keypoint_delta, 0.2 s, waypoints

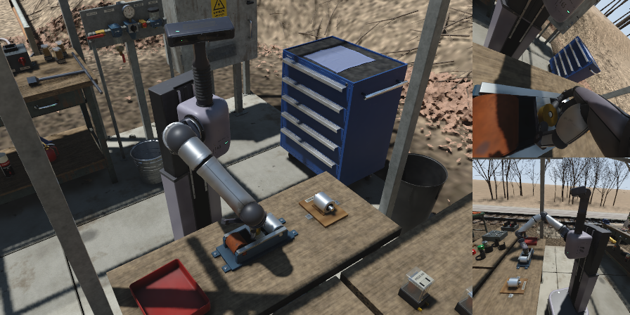R 23 946 874, 1 100 -1, 26 1 97, 19, tips 14 16 91, 14 59 92, 5 38 53, -8 36 47. Base. Camera 1870, -3 59 81, 100 4 0

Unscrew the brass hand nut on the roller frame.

R501501499518500517480499486t500513495i503487495m500500500r500500500 B500500500
